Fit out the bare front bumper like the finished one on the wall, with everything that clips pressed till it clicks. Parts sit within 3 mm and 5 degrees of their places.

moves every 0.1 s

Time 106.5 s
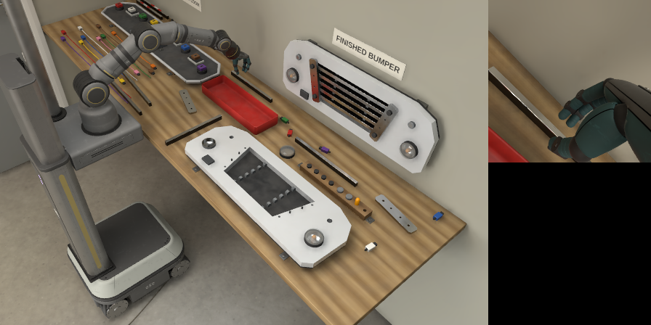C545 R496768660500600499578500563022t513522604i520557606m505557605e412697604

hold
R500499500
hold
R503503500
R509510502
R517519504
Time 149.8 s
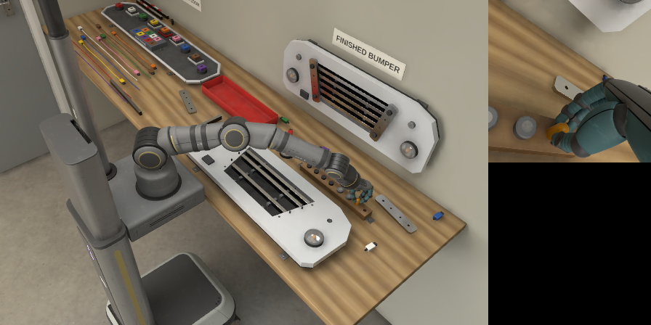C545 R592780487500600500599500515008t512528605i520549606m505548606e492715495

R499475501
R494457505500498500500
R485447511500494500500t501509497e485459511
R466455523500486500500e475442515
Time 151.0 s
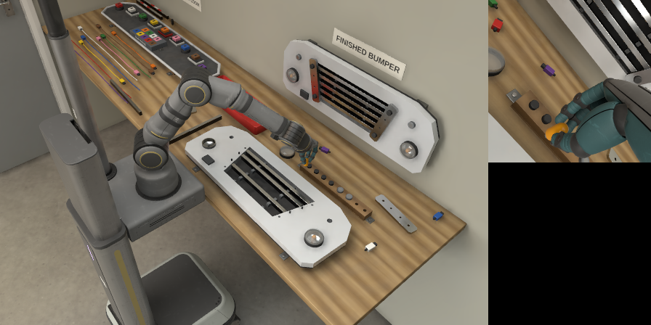C545 R548762517501600500570500572008t512527605i520548605m506547605e464675499

R425500551500468501500
R426500551500469501500
R427500550500469501500
R430500547500470501500
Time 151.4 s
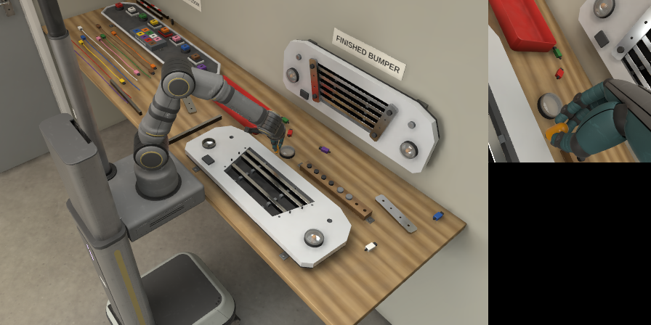C545 R524762534501600500541500591008t512527605i520548605m506547605e453669499

R436501543501472501500
R448501535501478501500
R462500526500484501500
R478500515500490501500
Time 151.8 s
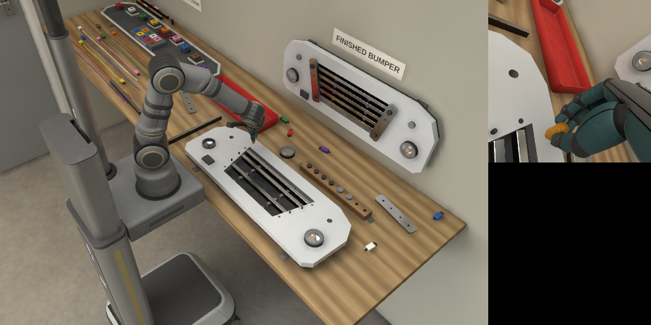C545 R505762546501600500515500599008t512527605i520548605m506547605e446666500

hold
hold
hold
hold
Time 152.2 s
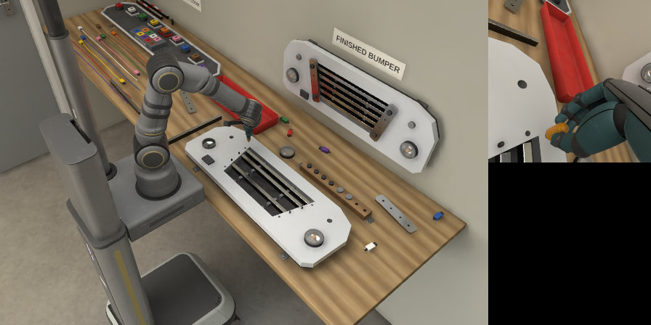C545 R503762548500600500511500599008t512527605i520548605m506547605e446666501

B499501500
B494506500
B485516500
B474528500
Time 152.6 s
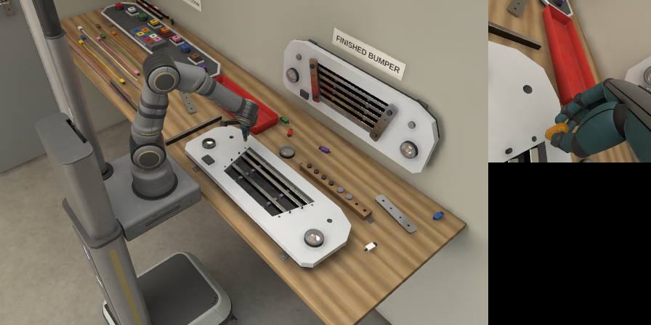C545 R498762549499600500511500599008t512527605i520548605m506547605e442666501

B466537500
B462541500
B462541500
B466537500
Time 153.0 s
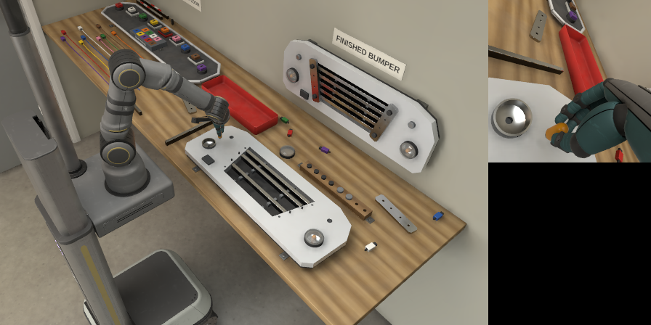C545 R474762553500600500511500599008t512527605i520548605m506547605e420666505

B472530500
B482519500
R503500499500500500500
hold
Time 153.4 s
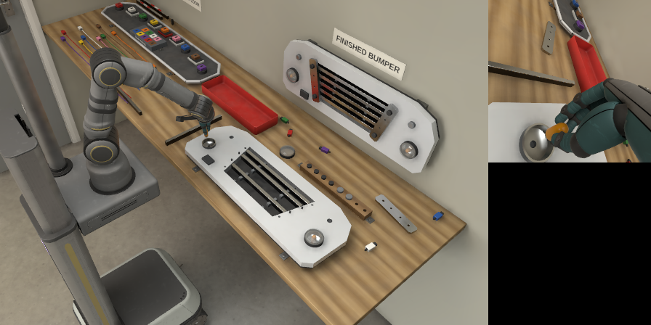C545 R464762554500600500511500599008t512527605i520548605m506547605e408666507

hold
hold
hold
hold
Rt502512496i498493498m499495498
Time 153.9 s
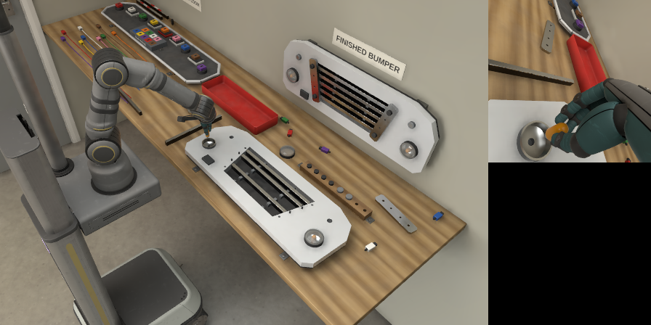C545 R465762554500600500511500599008t512527605i520548605m506547605e408666506

hold
hold
R501509501
R502519502
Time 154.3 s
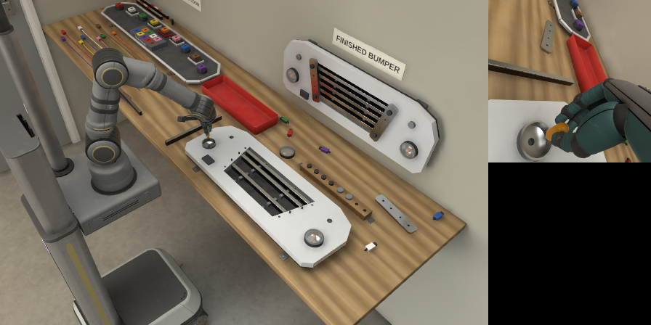C545 R465762554500600500511500599007t513528604i520549606m505547605e408666507

R502526503
R502526502
R501518501
hold
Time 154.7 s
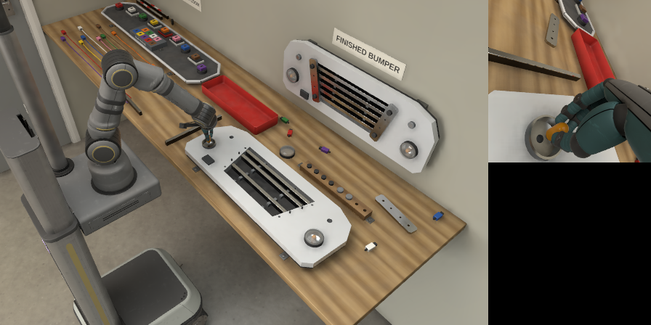C545 R466770555500600500511500599007t513528604i520549606m505547605e414668508

hold
hold
hold
R500501500
R500503501t501511497
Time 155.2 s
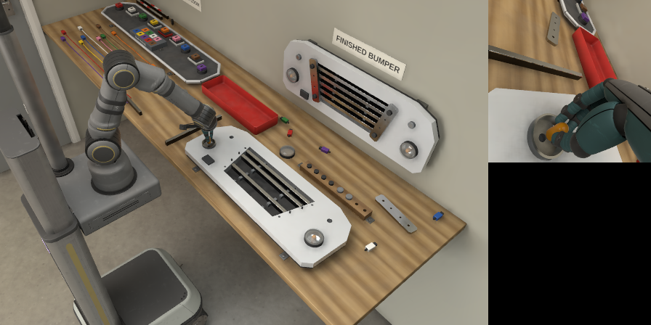C545 R466771555500600500511500599007t513528604i520549606m505547605e415669508

R500505501
R500506501
R501506500
R501506500
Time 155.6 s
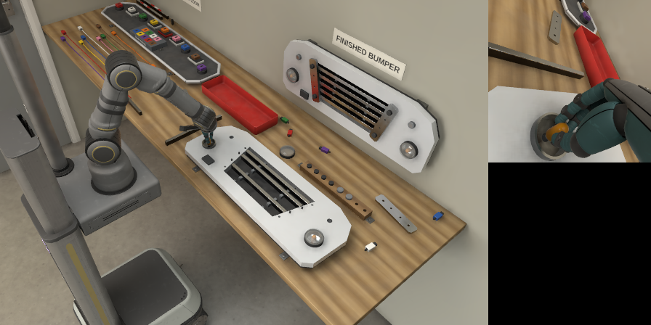C545 R465773555500600500511500599007t512528605i520548606m505547605e416669508

R501506500
R500506500
R500505500
R501505500
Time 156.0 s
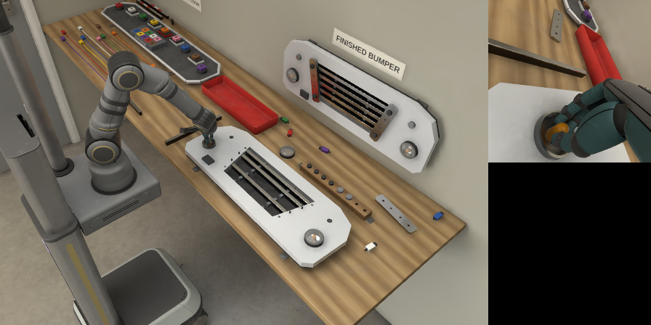C545 R465775555500600500511500599007t512528605i520548606m505547605e418670508

R501504500
hold
hold
hold
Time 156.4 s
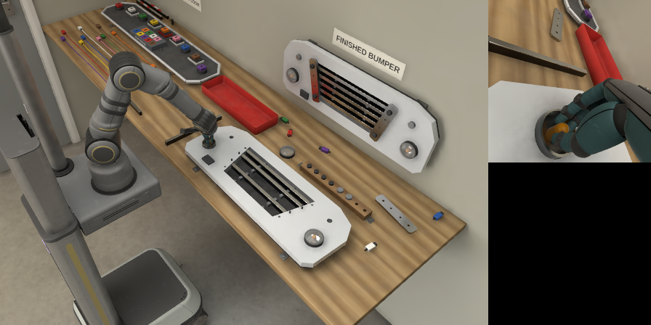C545 R466776555500600500511500599007t512528605i520548606m505547605e418670509

Rt500506498i499496498m500498499
R501500500t501500500i500499500m500499500
Rt500499500i500501500m500501500
R501499499
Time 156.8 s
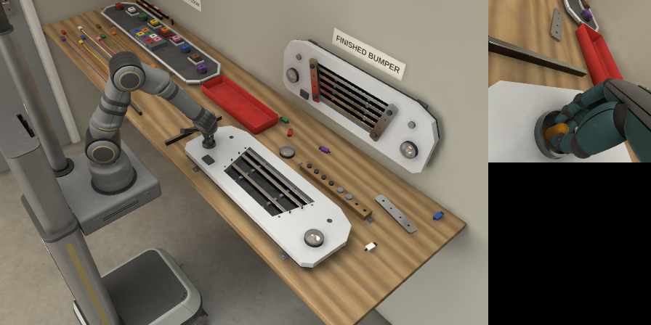C545 R466776555500600500511500599010t512526605i520549606m505548606e418670509

R500492499t500499500i500501500m500502500
R500484501t500499500i500502500m500502500
R501483507t500493500i500510500m500510500
R502486513t500489499i500513499m500513499
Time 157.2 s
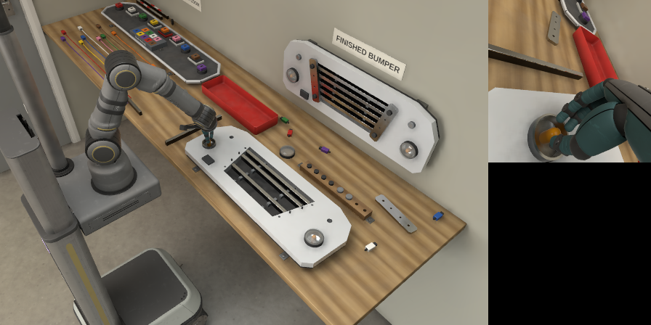C545 R466772556500600500511500599018t512523605i520554606m505553606e416669508

R502493516t500492500i500510500m500511500
R502498516
R502502511i500501500
R501504506t501500500
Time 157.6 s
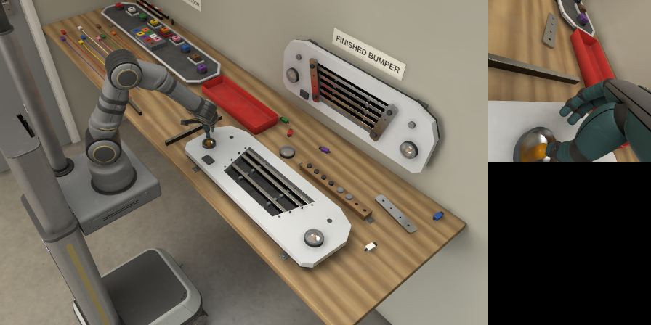C545 R466771560500600500511500599033t512516605i520562606m505562606e416669510

R501505502
R501506501
R501507500
R501509500t500501500
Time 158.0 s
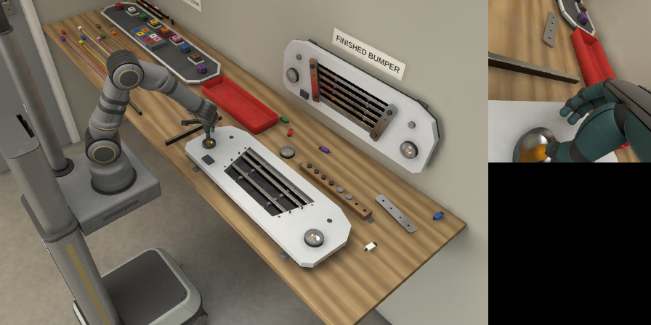C545 R466772561500600500511500599033t513516604i520562605m505562606e417670510

R500511500
R500512500
R500514500
R501516501
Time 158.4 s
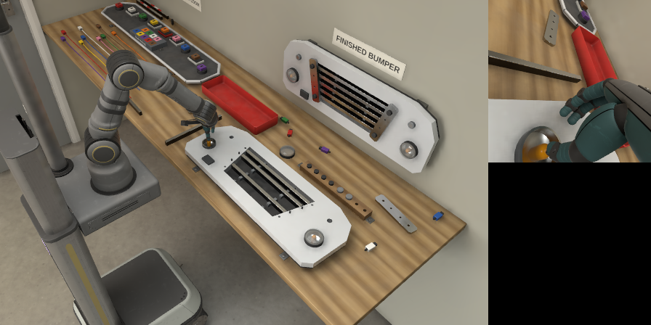C545 R466772561501600499511501599032t512517604i520562605m505562606e417670510

R501516501
Rt500501501
hold
Rt500502502
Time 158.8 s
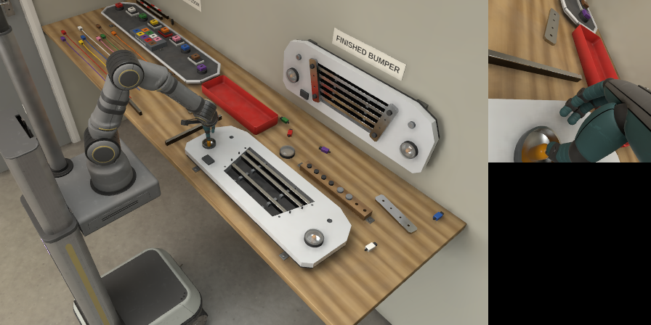C545 R466772561501600498511502599033t513516603i520562605m505562606e418670511

hold
hold
R500505500
R498495503503500501500t500502501i500497500m500497500
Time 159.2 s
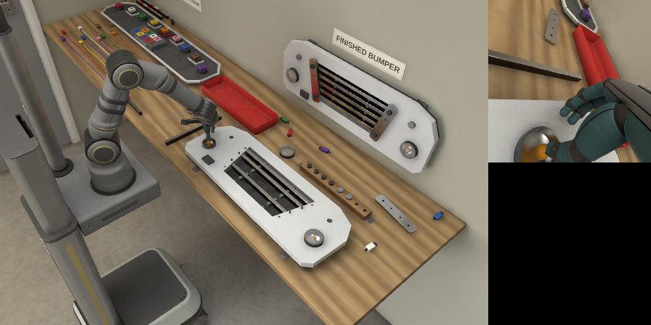C545 R466772561500600497511503599032t512517605i520561605m505562606e417670511

R490488517503503501500t500505500i500496500m500495500
R478484535503507500500t501507498m500496499
R466485552502510500500t502523493i499488497m500489496
R458491562501512500500t500501500i500499500m500499500
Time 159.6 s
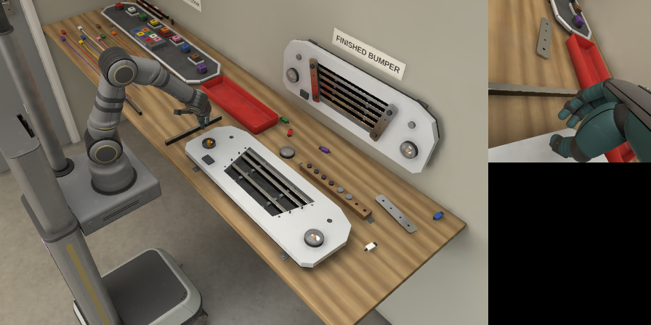C545 R459768572500600499519501598012t513529602i520553604m505554604e412668511

R453496567501514500500
R450499566500514500500
R452500558500513500500
R457499549501511500500
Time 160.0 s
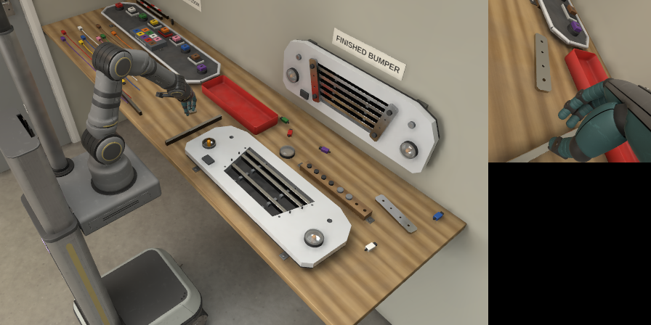C545 R444768593500600499533501594022t513522605i520557605m505557605e407668518

R461499543501510500500
R461499539501510500500
R460499538501510499500e458506528
R458499536501509499500e455509526
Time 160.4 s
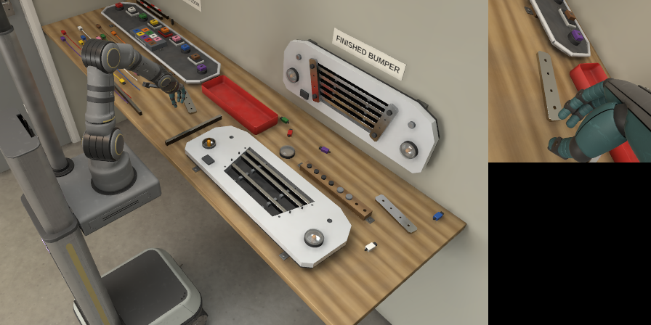C545 R433768604500600499542501591023t513522605i520557605m505557605e397669528

R453498538501511500500e447514526
R444499542500512500500e435521526
R435498545500514500500
R428497545501515499500
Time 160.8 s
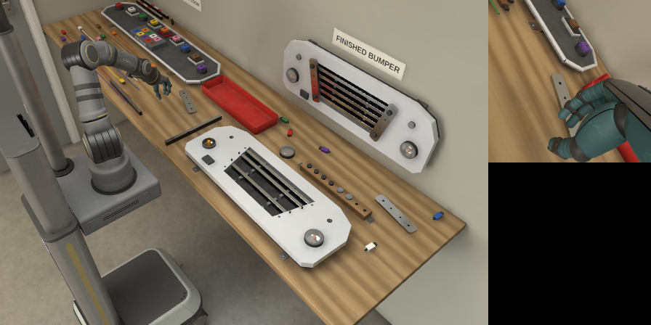C545 R413768619499600499556501583023t513522605i520557605m505557605e378675536

R424497542501515499500
R422498538501515499500
R420499534501515500500
R420500530501515500500
